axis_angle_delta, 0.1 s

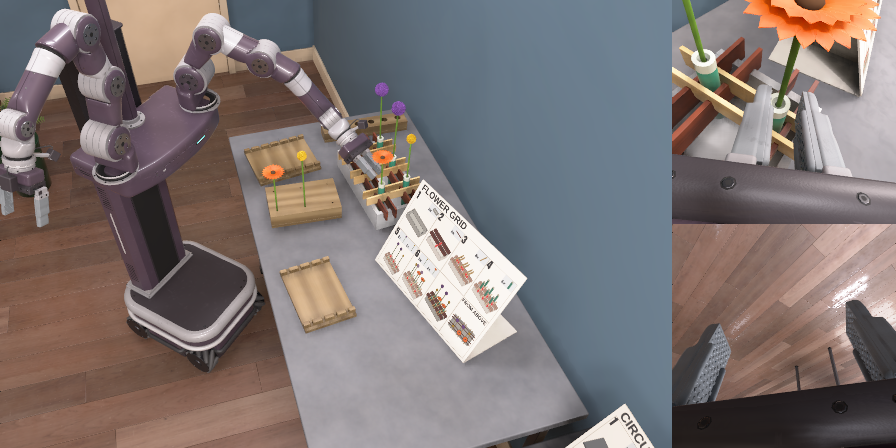R 104 -498 394, 4 -35 -94, 99 14 0, 94. L 650 289 167, 85 -20 -49, -22 -97 0, 22. Base. Camera 1264 -1018 1442, -35 60 -72, 87 50 0

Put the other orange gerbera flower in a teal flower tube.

right position: -0.1 0.0 0.0
left position: -4.8 -0.4 0.4; rotation: 0.00 0.01 -1.00 6.5; gripper: 3.6
base: 0.0 0.0 0.0
